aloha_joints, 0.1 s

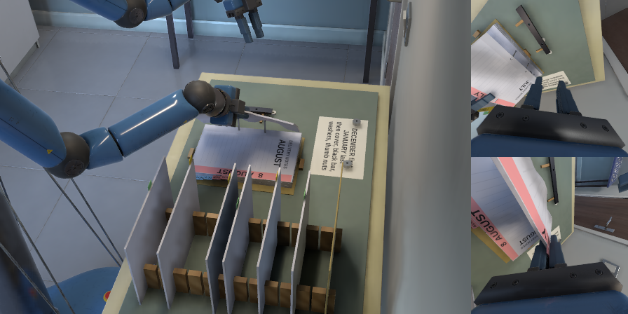R joints -34 21 78 20 -56 46, 568 186 203, 39 61 -70, 13 71 69, 8. L joints 38 37 66 28 -100 -82, 596 482 244, 30 -36 -88, 76 65 0, 30. Torso joints 833. Base. Camera 650 -1073 1214, -6 73 -68, 100 3 -6
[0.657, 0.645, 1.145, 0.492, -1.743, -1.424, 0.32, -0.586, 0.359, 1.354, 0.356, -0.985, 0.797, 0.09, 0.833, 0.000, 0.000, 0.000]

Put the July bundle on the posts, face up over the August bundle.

[0.657, 0.645, 1.146, 0.492, -1.743, -1.424, 0.32, -0.579, 0.348, 1.333, 0.316, -1.000, 0.787, 0.00, 0.833, 0.000, 0.000, 0.000]
